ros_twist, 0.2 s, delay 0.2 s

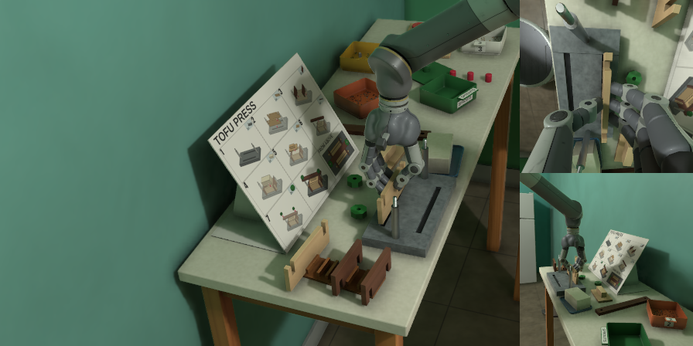R 743 5 88, 2 6 -100, 99 12 3, 4, tips 0 -15 175, 30 12 178, 0 12 178, -30 12 178. Base. Camera 172 1197 1015, 51 -66 -55, -83 -54 -12

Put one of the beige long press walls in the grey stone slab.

twist: {linear: {x: -0.003, y: -0.008, z: -0.009}, angular: {x: -0.03, y: -0.07, z: 0.01}}
gripper: {position: 0.000}
thumb: {thumb_x: 0.000, thumb_y: 0.000, thumb_z: 0.000}
index: {index_x: 0.000, index_y: 0.000, index_z: 0.000}
middle: {middle_x: 0.000, middle_y: 0.000, middle_z: 0.000}
ring: {ring_x: 0.000, ring_y: 0.000, ring_z: 0.000}
cmd_vel: {linear: {x: 0.000, y: 0.000}, angular: {z: 0.00}}
